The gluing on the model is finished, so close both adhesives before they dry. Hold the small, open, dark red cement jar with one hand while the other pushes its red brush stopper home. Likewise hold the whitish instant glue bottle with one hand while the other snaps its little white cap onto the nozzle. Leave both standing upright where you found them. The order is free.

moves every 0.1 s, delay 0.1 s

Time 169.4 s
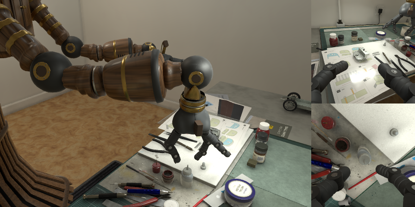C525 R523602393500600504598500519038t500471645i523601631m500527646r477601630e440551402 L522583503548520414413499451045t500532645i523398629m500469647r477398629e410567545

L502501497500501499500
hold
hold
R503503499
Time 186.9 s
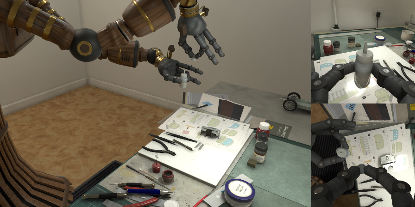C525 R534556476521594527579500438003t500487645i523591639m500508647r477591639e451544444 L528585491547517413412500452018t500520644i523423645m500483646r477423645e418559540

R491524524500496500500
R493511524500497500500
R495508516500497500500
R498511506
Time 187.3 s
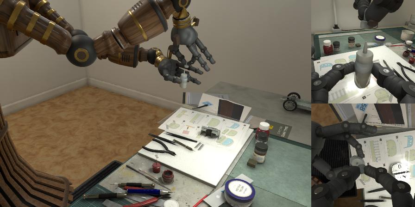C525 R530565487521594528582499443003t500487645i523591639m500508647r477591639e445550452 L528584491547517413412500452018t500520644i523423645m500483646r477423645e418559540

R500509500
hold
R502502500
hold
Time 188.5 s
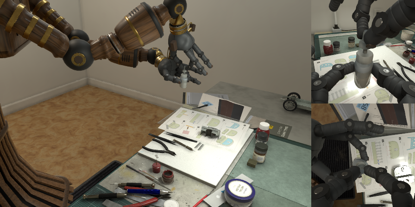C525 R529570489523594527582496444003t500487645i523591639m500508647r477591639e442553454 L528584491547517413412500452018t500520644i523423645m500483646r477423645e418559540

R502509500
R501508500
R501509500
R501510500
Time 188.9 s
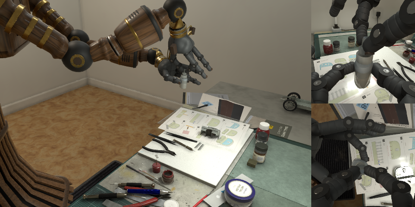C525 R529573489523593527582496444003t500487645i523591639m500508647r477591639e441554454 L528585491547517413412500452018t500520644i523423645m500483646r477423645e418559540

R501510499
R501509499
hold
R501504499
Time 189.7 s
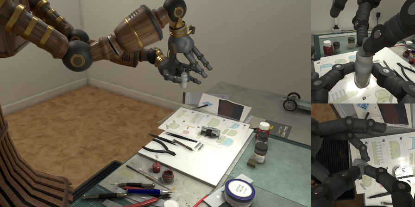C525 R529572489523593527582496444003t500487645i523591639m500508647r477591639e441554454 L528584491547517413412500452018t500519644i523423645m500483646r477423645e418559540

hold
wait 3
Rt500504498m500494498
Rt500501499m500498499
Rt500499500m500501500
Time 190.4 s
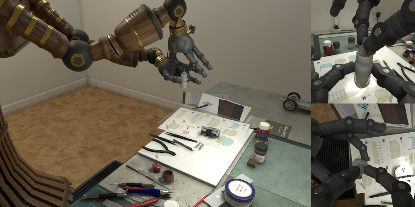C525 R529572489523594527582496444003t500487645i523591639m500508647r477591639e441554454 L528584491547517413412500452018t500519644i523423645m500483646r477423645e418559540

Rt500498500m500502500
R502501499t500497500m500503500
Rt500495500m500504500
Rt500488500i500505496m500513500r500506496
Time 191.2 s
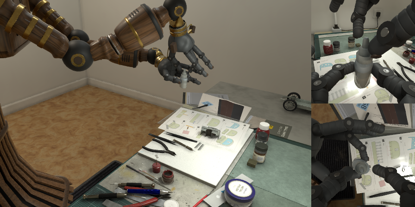C525 R529571489523593527582496444030t500475645i523597634m500523647r477593637e441554454 L528585491547517413412500452018t500519644i523423645m500483646r477423645e418559540

Ri500502498
R501503500i500502498r500504497
R501509500i500503497r500504497
R501515500r500504497
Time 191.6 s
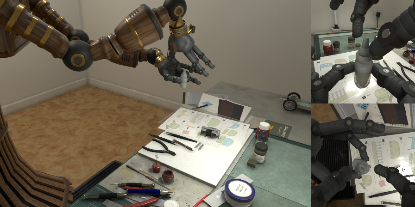C525 R529572489523594527582496444033t500474645i523600632m500525647r477596635e441554454 L528584491547517413412500452018t500519644i523423645m500483646r477423645e418559540

R500515500r500504496
R500512500r500504496
R501508500r500503497
hold
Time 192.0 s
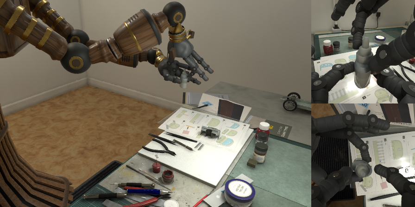C525 R529577489523594527583496444033t500474645i523600631m500525647r477601631e440556454 L528584491547517413412500452018t500519644i523423645m500483646r477423645e418559540

hold
Rt500504500i500502498m500495499
Rt500510500m500494499
Rt500505500m500494500
Rt500505500i500503497m500495500
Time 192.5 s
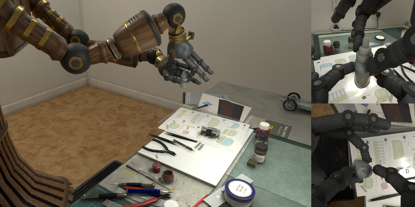C525 R529577489523594527583496444026t500477645i523600632m500521646r477602629e439556454 L528584491547517413412500452018t500519644i523423645m500483646r477423645e418559540

Rt500504500m500495500
Rt500503499m500497499
Rt500507497i500501499m500490496r500496503
Rt500511495i500498502m500483492r500494505
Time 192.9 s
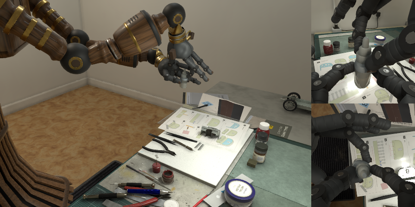C525 R529577489523594527582496444019t500481645i523599632m500518647r477602629e439556454 L528584491547517413412500452018t500519644i523423645m500483646r477423645e418559540

Rt500512495i500495504m500482492r500494505
Rt500512496i500494504m500482493r500494505
Ri500494504r500494505
Ri500494504r500493504
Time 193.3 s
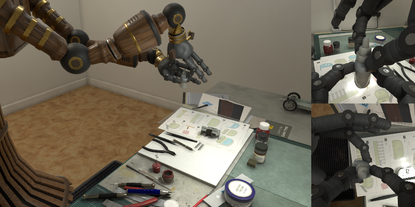C525 R529577489523594527582496444016t500482644i523593637m500516646r477595635e439556454 L528584491547517413412500452018t500519644i523423645m500483646r477423645e418559540

Ri500493504r500493504
Rt500512495i500493504r500493504 Lt500482493m500528487
Ri500494503r500493504 Lt500494498m500510497
Ri500495503r500493504 Lt500501500m500499500
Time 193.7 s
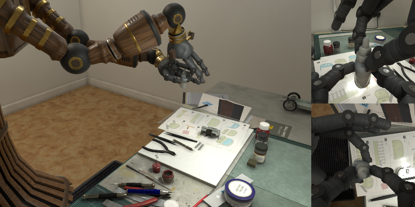C525 R529577489523594527582496443016t500482645i523585642m500516646r477586641e439556454 L528584491547517413412500452019t500520644i523423645m500483646r477423645e418559540

Ri500495502r500493503 Lt500502500m500498500
Lt500502500m500497500
Lt500503500m500497500
Ri500498501r500499501 Lt500507500i500489494m500493500r500489494
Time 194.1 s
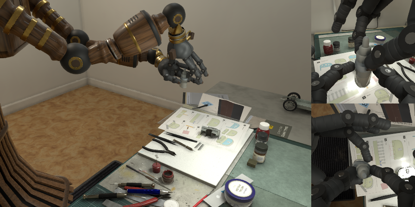C525 R529577489523594527582496444016t500482644i523579644m500516646r477579644e439556454 L528585491547517413412500452025t500523645i523423645m500480646r477423645e418559540

Lt500505500i500486493r500486493
Li500482490r500482490
Lt500502500
R501501498 L502502500i500490492r500490492
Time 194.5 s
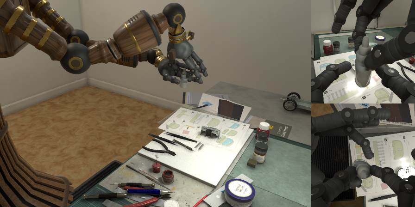C525 R529577489523594527583496444016t500482644i523578645m500516646r477578645e439556454 L528584491547517413412500452036t500528645i523405636m500474646r477405636e418559540

R499499493 L499501506i500494495r500494495
R497499485 L496500511m500499500
R497504471499499500500 L494500512502501496500i500496496r500496496
R498510458 L495499510505503491500i500498498r500498498
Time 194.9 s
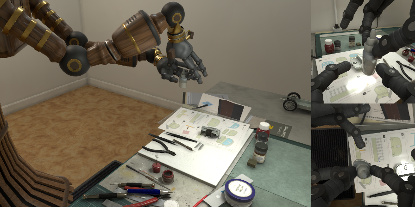C525 R527576484523593527583496444016t500482644i523577645m500516646r477578645e439557452 L527584495547517413412501452038t500529645i523399631m500473646r477399631e416561541

R499514451500499500500 L497500507506503488500i500498498r500498498
R500516449500498500500 L499500505507503486500
R500517450 L499501504507504485500
R500516450500498500500 L499500504507504485500i500497497r500497497
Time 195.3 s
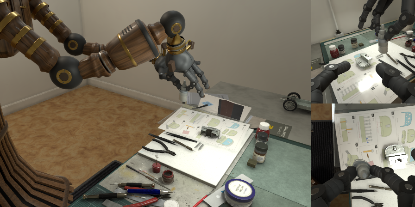C525 R526582463523594527584495446016t500483644i523577645m500516646r477578645e437562436 L524583498546517413412523458038t500529645i523399631m500473646r477399631e414564543

R500516450 L499499504508503486500
R500516450499499499500 L500498502508503486500
R500516449499499499500 L500498500507504486500
R500516450500498500500 L501497500506503488500
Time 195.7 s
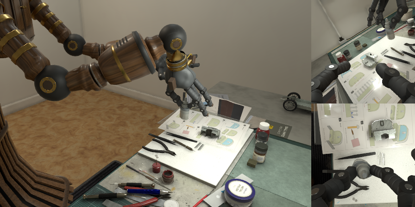C525 R525588441523594526585494448016t500483644i523577645m500516646r477578645e433564418 L523581500545516412418547466038t500529645i523400631m500473646r477400631e413565544

R500516450500498500500 L501498500504502491500
R500516450 L501500500503502494500
R500516450499499500500
R500516450499498499500
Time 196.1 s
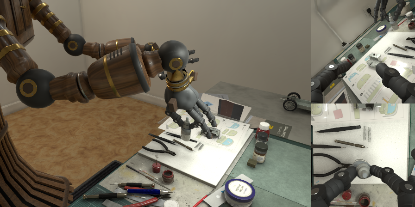C525 R524594418523594526586493449016t500483644i523577645m500516646r477578645e429562402 L523580500544516412424559472038t500529645i523400631m500473646r477400631e413565544

R500517450 L502502499500500500500
R500520452499499500500 L502502499
R501524463
R502528475500499499500
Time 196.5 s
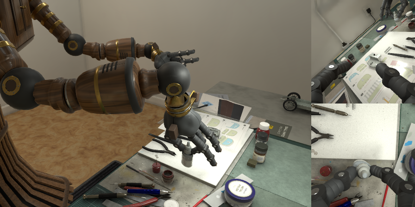C525 R523602397523594526587492452016t500483644i523577645m500516646r477578645e426557391 L523580500544516412424559472038t500529645i523400631m500473646r477400631e413565544

R502527487
R502522496
R502516499
R502512498
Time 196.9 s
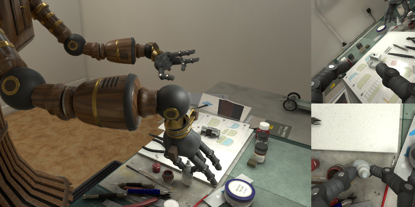C525 R523611393523594527588492452016t500483644i523577645m500516646r477578645e426557390 L523580500544516412424559472038t500529645i523400631m500473646r477400631e413565544

R502507499
hold
hold
Rt500509497m500486495
Rt500503499m500495499
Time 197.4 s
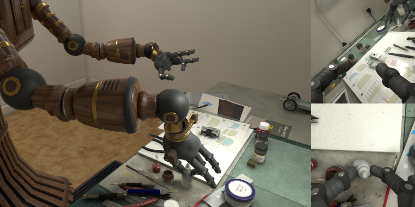C525 R523613393523594526588491452016t500483644i523577645m500516646r477578645e426558391 L523580500544516412424559472038t500529645i523400631m500473646r477400631e413565544

Rt500499500m500501500
Rt500498500m500502500
Rt500497500m500503499
Rt500496500m500503500
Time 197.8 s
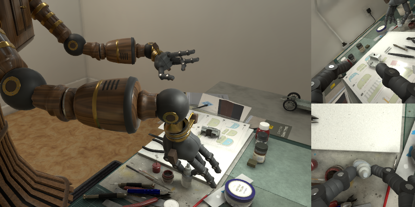C525 R523613393523594526587491452020t500481644i523577645m500519647r477578645e426558391 L523580500544516412424559472038t500529645i523400631m500473646r477400631e413565544

Rt500493500i500512494m500506500r500512494
Ri500514492r500516491
Rt500495500i500514492m500504500r500515491
Ri500513491r500512492
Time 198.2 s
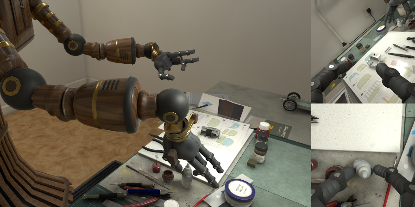C525 R523613393523594526587491452031t500475644i523586641m500524646r477588640e426558391 L523580500544516412424559472038t500529645i523400631m500473646r477400631e413565544

R502502498i500511491r500510492
R501495497i500508493
R500485497500500501500t500498500m500502500
R498472497499498501500r500504496
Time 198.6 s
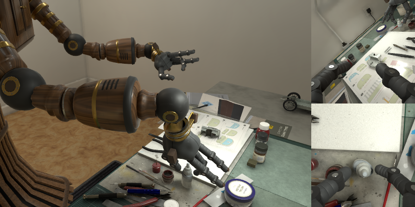C525 R522612393523594526587491452035t500473645i523600631m500526646r477599632e426558390 L523580500544516412424559472038t500529645i523400631m500473646r477400631e413565544

R497461498498495502500
R495455501497493503500
R494453504496491503500
R492453507496491503500i500501500
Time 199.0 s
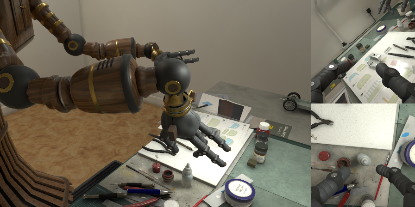C525 R520595393520595524590492458038t500471645i523602629m500527646r477599632e426554386 L523580500544516412424559472038t500529645i523400631m500473646r477400631e413565544

R490455509497491503500
R483468516497491503500
R477485521496491503500
R479513519496491504500
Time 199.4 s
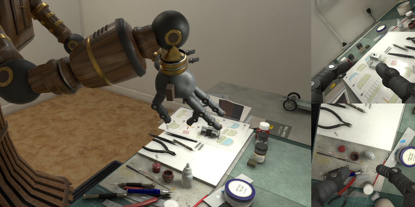C525 R514575398513597521596493471038t500471645i523603629m500527646r477599632e428551384 L523580500544516412424559472038t500529645i523400631m500473646r477400631e413565544

R485539514497491504500
R491551509497491503500
R494553507497491503500
R495551506497492503500
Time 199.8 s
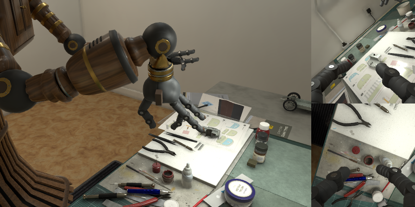C525 R506587405506598516599496485038t500471645i523603629m500527646r477599632e422559388 L523580500544516412424559472038t500529645i523400631m500473646r477400631e413565544

R495546505496493502500
R496536504497494502500
R498524502498496501500
R500513500
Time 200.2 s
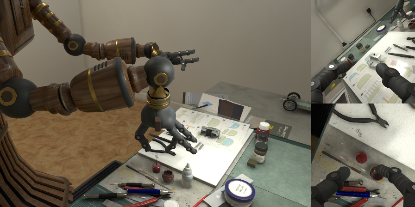C525 R503606407501599512600500497038t500471645i523603629m500527646r477599632e420565395 L523580500544516412424559472038t500529645i523400631m500473646r477400631e413565544

hold
hold
R502512499
R502522499
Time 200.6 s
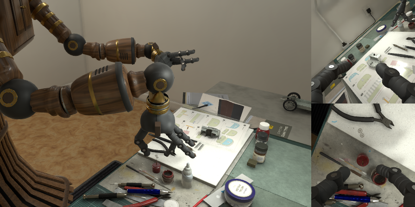C525 R502609408501599511600500498038t500471645i523603629m500527646r477599632e419566396 L523580500544516412424559472038t500529645i523400631m500473646r477400631e413565544

R501525500
R502524500
R502519499
R501513499
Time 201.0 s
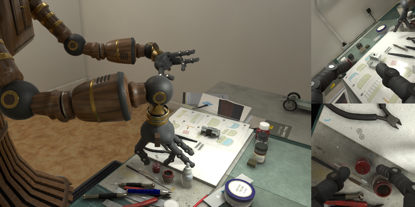C525 R502618408501599511600500498038t500471645i523603629m500527646r477599632e418568399 L523580500544516412424559472038t500529645i523400631m500473646r477400631e413565544

hold
R501504499
Rt500503500m500496500r500503497
Rt500511500m500488500
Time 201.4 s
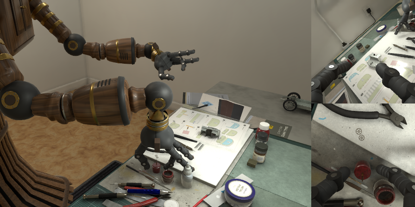C525 R502621408501599511600499498038t500471645i523603629m500527646r477599632e418569399 L523580500544516412424559472038t500529645i523400631m500473646r477400631e413565544

Rt500511500
Rt500505500m500496500
Rt500504499i500499501m500494498r500503497
Rt500508497i500496503m500485494r500501500
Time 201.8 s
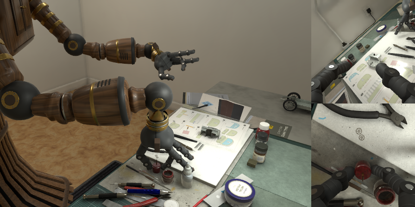C525 R502621408501599511600499498022t500479645i523603629m500519647r477599633e418569399 L523580500544516412424559472038t500529645i523400631m500473646r477400631e413565544

Rt500513495i500493506m500478490r500497502
Rt500513495i500494505m500479491r500495504
Rt500514495i500494505r500494505
Ri500494505r500493505
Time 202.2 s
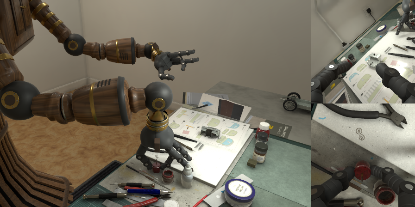C525 R502621408501599511600499498019t500480644i523597634m500517646r477596635e418569399 L523580500544516412424559472038t500529645i523400631m500473646r477400631e413565544

Ri500493505r500495503
hold
Rr500495503
R502501499i500497502r500493504
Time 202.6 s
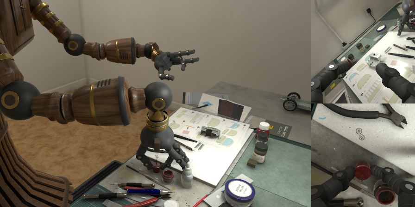C525 R502621408501599511600499498019t500480644i523590639m500517646r477590639e418569399 L523580500544516412424559472038t500529645i523400631m500473646r477400631e413565544

R502494499
R502485501501501501500
R504475506505504502500r500496502
R507468512509508503500
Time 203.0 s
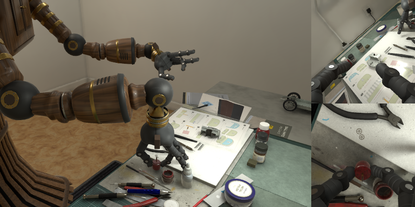C525 R502617408500599511600500497019t500480644i523587641m500517646r477583643e418568398 L523580500544516412424559472038t500529645i523400631m500473646r477400631e413565544

R510471522512511504500
R513478532514512505500r500498501
R514483537514512505500
R514485538514511504500
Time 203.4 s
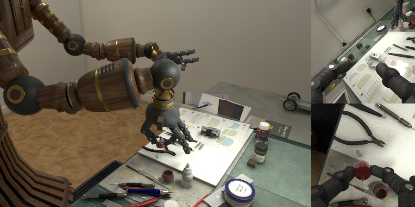C525 R506604418499596528598507483019t500480644i523587641m500517646r477581644e424564399 L523580500544516412424559472038t500529645i523400631m500473646r477400631e413565544

R515485538514512504500
R515484538514512504500
R514485538513512504500
R514485538513512504500
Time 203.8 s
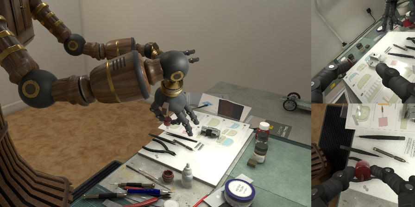C525 R512596436500588548593518468019t500480644i523587641m500517646r477580645e430563405 L523580500544516412424559472038t500529645i523400631m500473646r477400631e413565544

R514485538514512504500
R515485538514512504500
R515485538514512504500
R514485538514512504500
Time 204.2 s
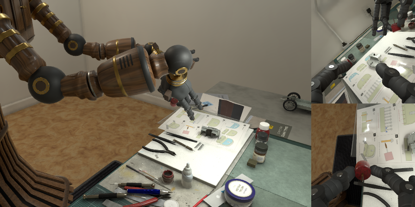C525 R518588454505576564584531456019t500480644i523587641m500517646r477580645e433563412 L523580500544516412424559472038t500529645i523400631m500473646r477400631e413565544

R513485538514512504500
R514486538513512504500
R514490538513512504500
R512494536513511503500
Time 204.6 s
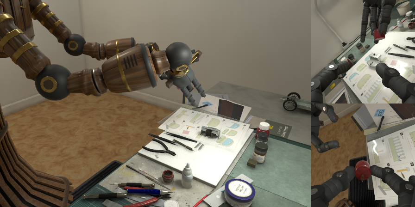C525 R523581469513564576574544450019t500480644i523587641m500517646r477580645e434564419 L523580500544516412424559472038t500529645i523400631m500473646r477400631e413565544

R509502527510508502500
R506508517506505502500
R504508507503503501500
R502504501
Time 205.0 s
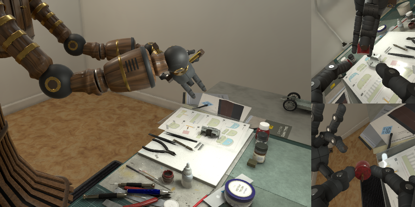C525 R528579485522551583564557448019t500480644i523587641m500517646r477580645e433566426 L523580500544516412424559472038t500529645i523400631m500473646r477400631e413565544

hold
hold
L506503491
L510504483
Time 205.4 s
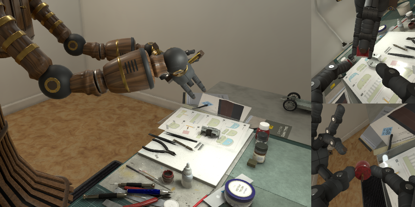C525 R528579485523550583564557448019t500480644i523587641m500517646r477580645e432566426 L523580500544516412424559472038t500529645i523400631m500473646r477400631e413565544

L512504480499500500500
R502503499 L512505482
L509504486
L507503491
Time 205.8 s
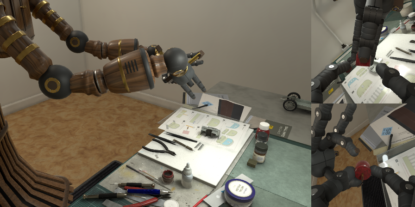C525 R528580485523550583564557448019t500480644i523587641m500517646r477580645e432566426 L527581492544515411424559472038t500529645i523400631m500473646r477400631e418560541

L504503495
L503502498
hold
Lt500496500i500498498m500503500r500498498
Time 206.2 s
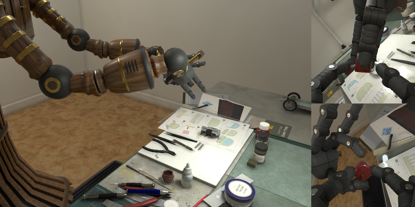C525 R528580485523550583564557448019t500480644i523587641m500517646r477580645e432566426 L528581490544515412424559472038t500529645i523400631m500473646r477400631e419558540

Lt500488500m500511500
hold
Lt500498500m500503500
Lt500491497i500499499m500514495r500499499
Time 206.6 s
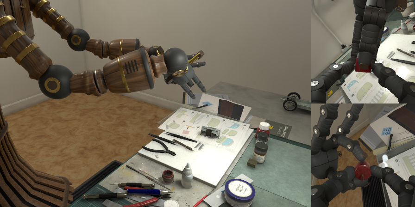C525 R528580485523550583564557448019t500480644i523587641m500517646r477580645e432566426 L528581490544515412424559472023t500521645i523400632m500481646r477400632e419558540

Lt500482492i500502501m500528487r500502501
Lt500475488i500505504m500535480r500505504
Li500505504m500534481r500505504
Lt500475489i500504503m500535481r500504503
